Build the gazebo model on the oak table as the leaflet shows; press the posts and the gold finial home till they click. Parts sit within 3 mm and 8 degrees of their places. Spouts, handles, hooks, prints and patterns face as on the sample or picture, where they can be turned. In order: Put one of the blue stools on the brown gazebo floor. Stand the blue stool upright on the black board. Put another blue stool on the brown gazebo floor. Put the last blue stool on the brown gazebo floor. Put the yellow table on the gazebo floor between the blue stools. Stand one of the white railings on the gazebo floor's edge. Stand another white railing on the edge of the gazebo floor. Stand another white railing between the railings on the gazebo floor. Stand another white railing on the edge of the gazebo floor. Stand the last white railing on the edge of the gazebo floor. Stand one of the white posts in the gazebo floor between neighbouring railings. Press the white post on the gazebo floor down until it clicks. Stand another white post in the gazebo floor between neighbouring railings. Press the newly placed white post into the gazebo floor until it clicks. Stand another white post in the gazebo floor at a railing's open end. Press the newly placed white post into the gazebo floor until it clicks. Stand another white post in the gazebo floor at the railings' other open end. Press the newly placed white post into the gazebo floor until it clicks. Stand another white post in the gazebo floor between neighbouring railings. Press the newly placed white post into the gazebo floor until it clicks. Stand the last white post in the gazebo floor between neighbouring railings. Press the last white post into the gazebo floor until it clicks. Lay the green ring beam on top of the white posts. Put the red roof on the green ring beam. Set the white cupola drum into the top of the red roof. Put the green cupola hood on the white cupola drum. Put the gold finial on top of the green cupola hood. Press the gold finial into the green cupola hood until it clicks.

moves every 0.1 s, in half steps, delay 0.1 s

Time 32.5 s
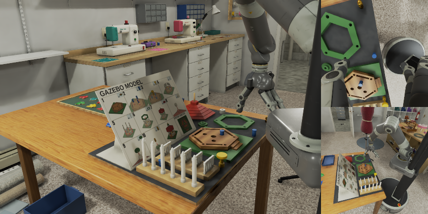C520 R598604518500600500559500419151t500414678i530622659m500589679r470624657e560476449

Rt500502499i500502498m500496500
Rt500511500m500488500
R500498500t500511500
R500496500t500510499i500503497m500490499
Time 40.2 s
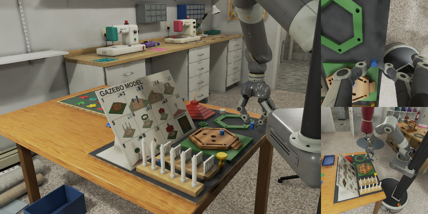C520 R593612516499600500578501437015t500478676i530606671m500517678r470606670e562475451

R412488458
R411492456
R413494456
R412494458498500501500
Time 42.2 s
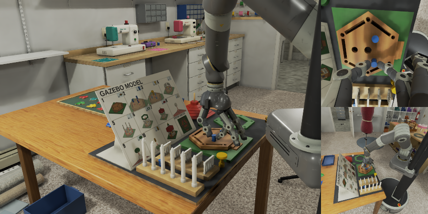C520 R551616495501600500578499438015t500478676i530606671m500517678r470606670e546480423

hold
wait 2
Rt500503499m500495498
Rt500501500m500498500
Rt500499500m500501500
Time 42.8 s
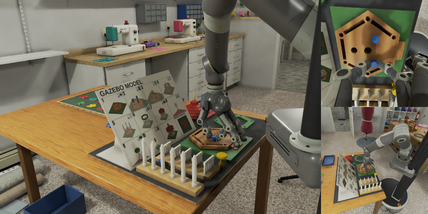C520 R551617495501600500578499437015t500478676i530606671m500517678r470606670e545481423

Rt500498500m500502500
Rt500496500m500503500
Rt500496500m500504500
Rt500498500i500504497m500505500r500504497
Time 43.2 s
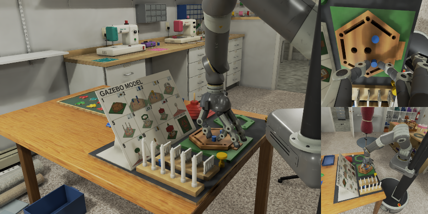C520 R551617495501600500578499437019t500476676i530606671m500519679r470606670e545481423

Ri500511492r500511493
R500498500i500514490m500501500r500512492
R500488500i500512491r500510493
R500476500t500498500i500509493m500502500r500508494
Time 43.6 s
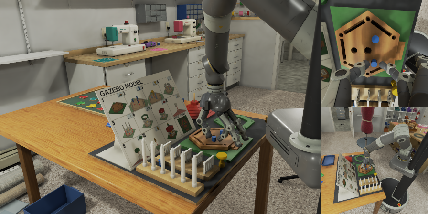C520 R551617495501600500578499437026t500474676i530615665m500523679r470615665e546480423

R492466494498498501500r500507495
R479464485498496501500t500499500r500505496
R455474471500490500500i500502499
R435486460502484499500
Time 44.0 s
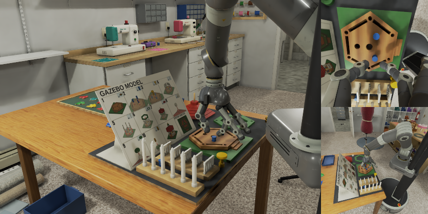C520 R549611495500600499579499438029t500473676i530623658m500525679r470624658e548477419

R420490452500482500500m500500499r500503497
R414490445500480500500
R414492443500480500500i500501499
R414492443500480500500e509492473
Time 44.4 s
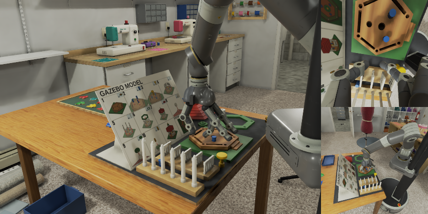C520 R532607484501600500587499450029t500473676i530623658m500525678r470622660e548476408

R412492445501480502500e520478499
R413490447499480502500i500502498e522476511
R417492446499480502500e514486515
R422498449501482502500e505496511
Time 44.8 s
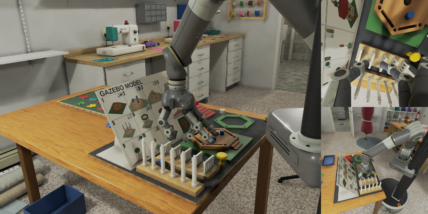C520 R513605471501600500593499464029t500473676i530623658m500525678r470622659e551473406

R439518461501486502500e493508512
R460536476500490500500e480520512
R483540490e479520508
R497530497e485514506
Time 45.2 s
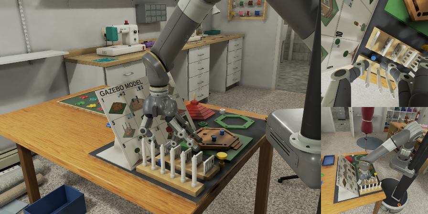C520 R499609462501600500597499475029t500473676i530623659m500525678r470622659e550475408

R500516500499500502500e493506504
R500504500
hold
hold
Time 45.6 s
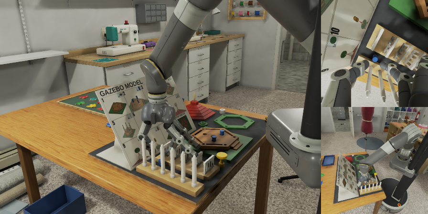C520 R498613462500600500597500475029t500473676i530623659m500525678r470622659e547477408

hold
hold
R501506502498496494500t500503499i500502498m500498499r500502498
R501514504497494490500t500505499i500499501m500494499r500499501
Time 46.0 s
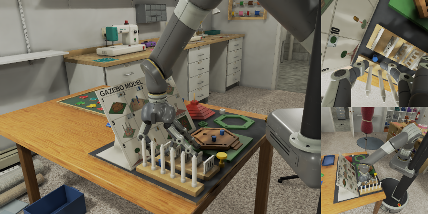C520 R498613462501600500597499475029t500473676i530623659m500525678r470622659e547477408

R501524504497494490500t500502500i500502498m500499500r500502498
R502530501498496494500t500503499i500499500m500496499r500500499
R502530499498498499500t500498500i500503497m500502501r500504496
R502524499i500505496
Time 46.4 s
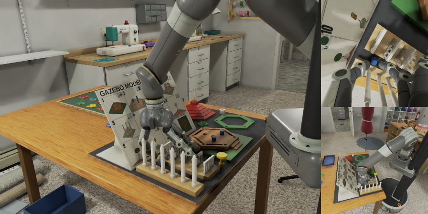C520 R498619462507600498598493479022t500476675i530620662m500521677r470619662e543482410

R502512499500500500500i500503497r500503497
Ri500498501r500499500
R500502500i500502498r500499501
Rt500503500i500502498m500496500r500506495
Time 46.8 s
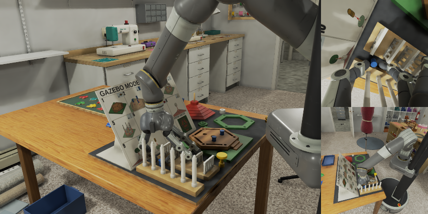C520 R499621462508600497598492479025t500474675i530623658m500523678r470619662e541484411

Rt500504500i500502499m500495500
Rm500495500r500505496
Rt500504501m500495500
Rt500504500m500495500
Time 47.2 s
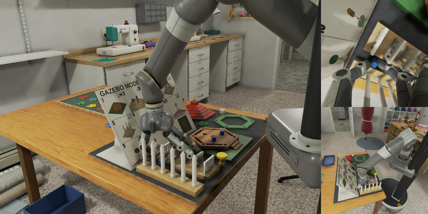C520 R499622462507600497598492479018t500478675i530625656m500519678r470624657e541484411

Rt500499500m500499500
Rt500502499i500497502m500495498r500498502
Rt500503498i500494505m500494497r500494505
Rt500505499i500493506m500494498r500493506
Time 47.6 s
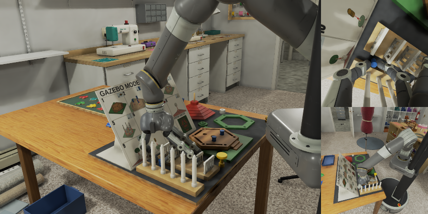C520 R499621462507600498598493480015t500478676i530625657m500517678r470624658e541484411

Ri500493506r500493506
R500502500i500493506r500492506
Ri500492506
Rm500494498r500496503
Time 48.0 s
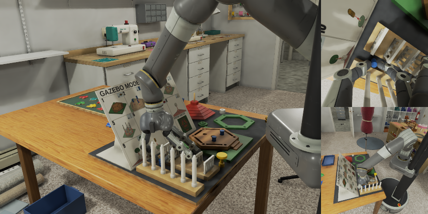C520 R499621462508600497598491480014t500479676i530622659m500517678r470617664e541484410

Ri500492506r500494504
hold
hold
R498490501r500495503
R499472502
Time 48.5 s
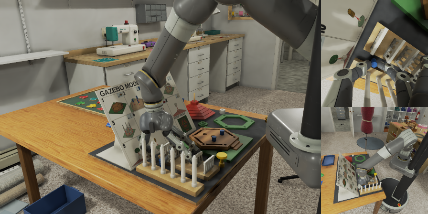C520 R499621462509600498597491480014t500479676i530621660m500517678r470612667e541485410

R505446509i500492506r500495503
R511424518i500492505
R529426538i500492505
R549442557
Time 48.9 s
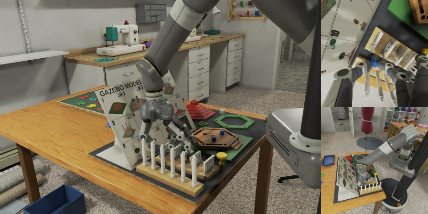C520 R499612464507600498598493480014t500479676i530613666m500517678r470607670e547478410

R563470572499500498500
R571492578
R575504577
R576506579
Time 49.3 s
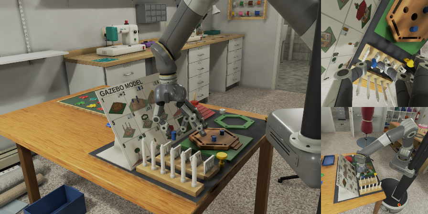C520 R513602479507600498598493480014t500479676i530606670m500517678r470606671e553472418

R576508579
R574508579
R573508577
R573508575
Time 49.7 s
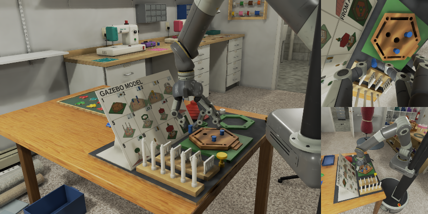C520 R529604497507600497598492480014t500479676i530606670m500517678r470606671e555472429

R561514564
R546522547
R526526526501500498500
R509526510
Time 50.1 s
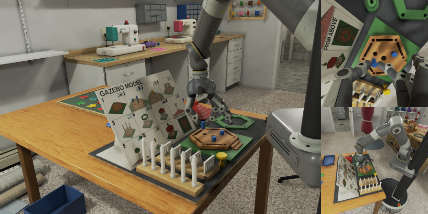C520 R543607511507600497598492480014t500479676i530606670m500517678r470606671e557474440

R502516501
R500506500500500500500
hold
hold
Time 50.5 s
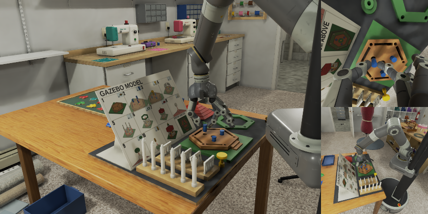C520 R544611512508600497598492480014t500479676i530606670m500517678r470606671e556476442

R499508498501500502500
R501514498
R502518499502500501500
R500518500
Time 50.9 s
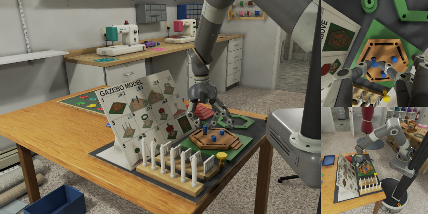C520 R544613512507600497598492480014t500479676i530606670m500517678r470606671e555477443

R500518500
R500516500
hold
hold
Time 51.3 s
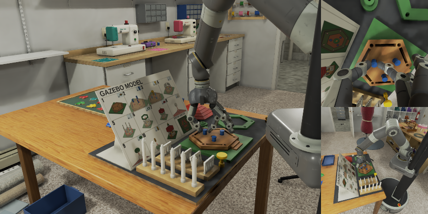C520 R544617512507600498598493480014t500479676i530606670m500517678r470606671e554478444

hold
hold
Rt500502499m500497499
Rt500500499m500499500
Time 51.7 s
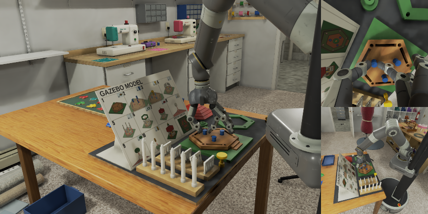C520 R544617512507600498598493480014t500479676i530606670m500517678r470606671e554478444

Rt500498500m500502500
Rt500497500m500503500
Rt500496500m500504500
Ri500501499m500504500r500501499
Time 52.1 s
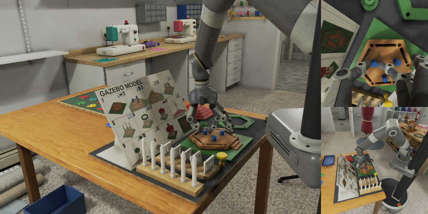C520 R544617512507600498598493480019t500477676i530606670m500519678r470606671e554478444

Rt500498500i500509494r500510494
Ri500512492r500514490
R500494500i500514490r500514490
R500484500r500509492
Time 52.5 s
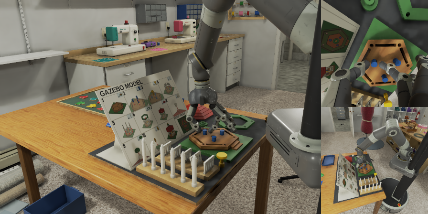C520 R544617512507600498598493480025t500475676i530616664m500523678r470616664e554478444

R503472495t500492500i500507495m500508500r500506495
R504462484t500489500m500511500r500502498
R504466463501500502500i500502498r500505496
R507478436501498502500
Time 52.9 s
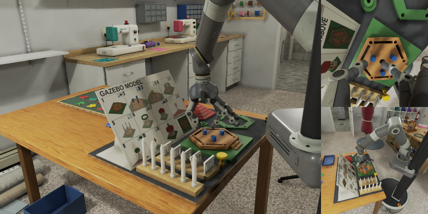C520 R545610509506600499598493480040t500468676i530624657m500530678r470621660e557475441

R511488414499496502500r500503497
R513492405501496504500
R514492401501496504500
R513490399499496502500
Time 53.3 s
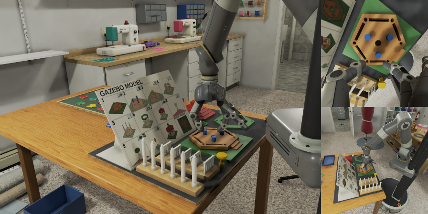C520 R547607490503600500598497482046t500464676i530624657m500534678r470625657e564465430

R514490401499496502500
R514490403501498502500
R511494414501498502500
R508504433499498502500
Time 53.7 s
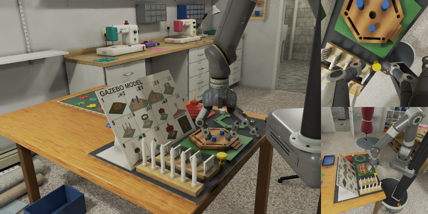C520 R550605471501600500599499484046t500464676i530624657m500534678r470625657e575457418

R505512459
R503520481
R500518494500498500500
R500510500
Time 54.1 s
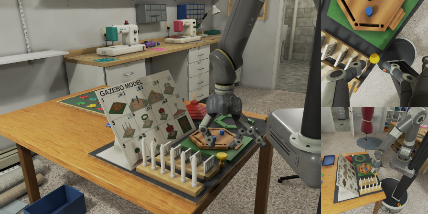C520 R551609460500600500599500485046t500464676i530624657m500534678r470625657e578455415

hold
hold
hold
R500508500
R502518499
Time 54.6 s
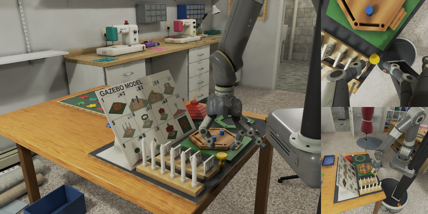C520 R551609460500600500599500486046t500464676i530624657m500534678r470625657e577456416

R501528502
R501532502
R502528499
R502520499
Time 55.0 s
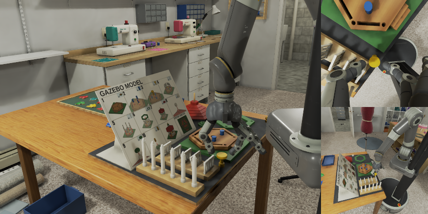C520 R551615461500600500599500486046t500464676i530624657m500534678r470625657e572458419

R500510500
hold
hold
Rt500504500m500495500
Rt500505500m500494500
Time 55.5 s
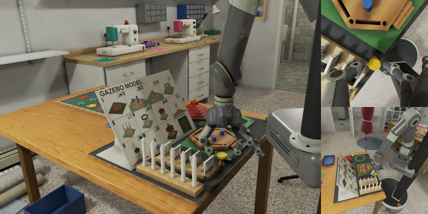C520 R551618460500600500599500486046t500464676i530624657m500534678r470625657e570460421

Rt500505500m500494500
Rt500505500m500494500
Rt500505500m500494500
Rt500505500m500494500
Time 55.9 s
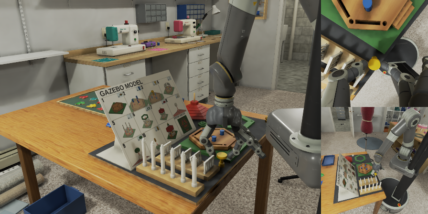C520 R551618460500600500599500486035t500469676i530624657m500527678r470625657e570460421

Rt500502499m500496498r500499501
Rt500504499i500497503m500492497r500495504
Rt500507497i500493506m500487495r500493506
Ri500493506m500488496r500493506
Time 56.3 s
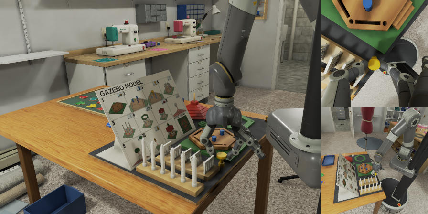C520 R551618460500600500599500486031t500470676i530623658m500525678r470622659e570460421

Rt500508497i500492506m500488496r500492506
Rt500508498i500492506r500492506
Ri500492506r500492506
Ri500492505r500492505
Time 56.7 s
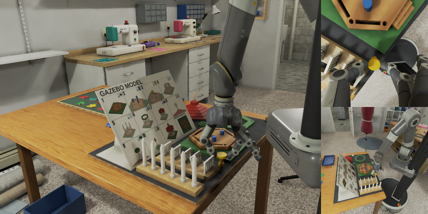C520 R551618460500600500599500486030t500471675i530613666m500525678r470613666e570460421

Ri500492505r500492505
R500498500i500492505r500492505
R501486502i500492505r500492505
R502472506i500492504
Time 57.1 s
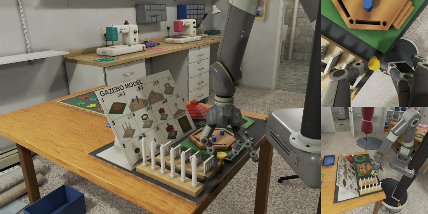C520 R551617461500600500599500486030t500471675i530604672m500525678r470604672e570460421

R502458522
R500450546
R499456573i500497501
R501466595499500498500
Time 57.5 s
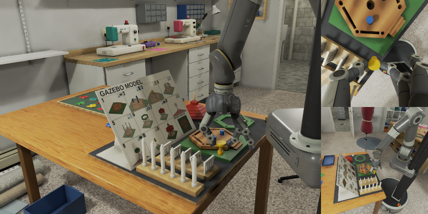C520 R551608468500600500599501486030t500471675i530597675m500525678r470599675e576456419

R502472605
R502474605
R503476601e476520540
R503484595
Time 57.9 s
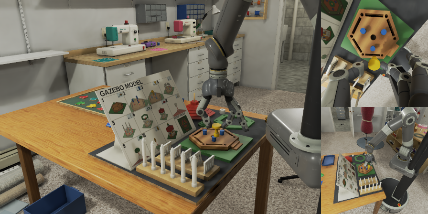C520 R552602488500600500599499486030t500471675i530595676m500525678r470599675e574459427

R502506574
R502528551
R501534525
R500530508
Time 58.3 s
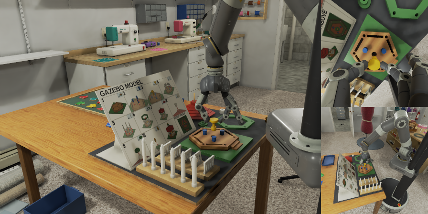C520 R552604505501600499599499486030t500471675i530595676m500525678r470599675e567465436

R500516500
hold
R499500498500500500500
hold
R500502500
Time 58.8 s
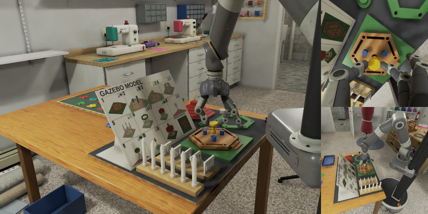C520 R552607506501600500599499486030t500471675i530595676m500525678r470599675e565467439

R502508499
R504516499501500502500
R504520499
R502518499
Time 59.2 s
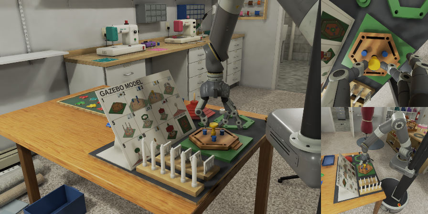C520 R552609506500600500599500486030t500471675i530595676m500525678r470599675e565467440

R500516500
R500516500
hold
R500502500
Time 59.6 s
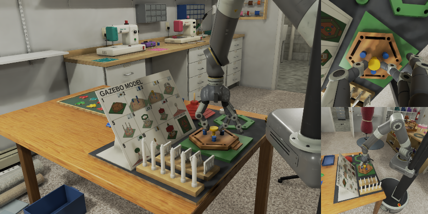C520 R553613505500600500599500486030t500471675i530595676m500525678r470599675e564469442

hold
hold
Rt500504499m500494498
Rt500499500m500499500
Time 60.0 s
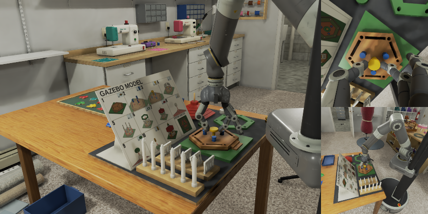C520 R552613505500600500599500486030t500471675i530595676m500525678r470599675e564469442

Rt500498500m500501500
Rt500497500m500503500
Rt500496500m500504500
hold
Rt500498500i500512494m500504500r500511494
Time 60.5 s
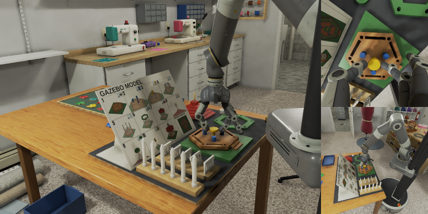C520 R552613505500600500599500486037t500468676i530595676m500528678r470599675e564469442

Ri500520489r500518488
R500494500i500520488r500517488
R500484500i500516489r500508494
R499472496t500508500i500513490m500491500r500513489
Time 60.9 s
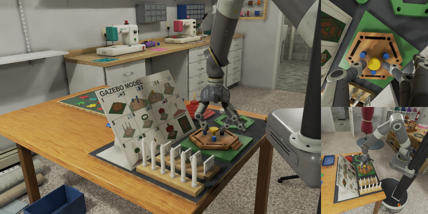C520 R552613506500600500599500486042t500466676i530612667m500531678r470612668e564469442

R497462490500502500500t500512500m500488500
R495464474500508500500t500505500m500497500
R489480451500514500500t500504499i500500499m500495498r500505496
R483492430500520500500t500503500i500500499m500496500r500505495
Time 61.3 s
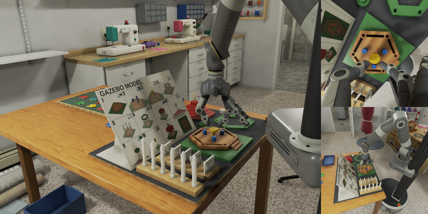C520 R552606503500600500599500483026t500474676i530624657m500523678r470620662e567465436

R476496415500524500500t500502500i500500499m500496500r500504496
R476496407500524500500t500504499i500497503m500494498r500500499
R476496405499526498500t500502500i500501500m500499500r500502499
R476496405498526499500t500501500m500498500r500501500
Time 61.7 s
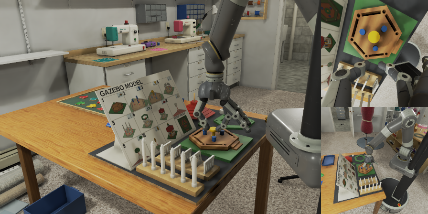C520 R547604485499600501594501466020t500476675i530623657m500519677r470623658e569460423

R476496405498526501500t500503499i500497503m500495499r500497503
R478496406500526500500t500500501i500500499m500500501r500499500e529484455
R477496411499524498500t500503500i500499500m500497499r500499500e536482471
R479500425498520501500t500500501i500503497m500504501r500505496e525490478
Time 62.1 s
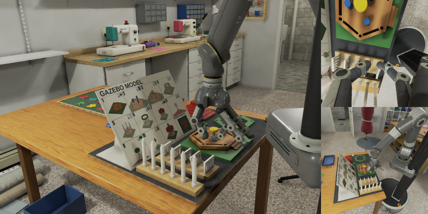C520 R542603464500600501585501448014t500478675i530622659m500516677r470620661e574457411

R486508442498516501500i500503497r500505496e510496483
R492514463500510500500i500503497e496502495
R496520485500504500500i500503497r500504496e488506508
R499518498498502501500i500503497r500502498e487506512
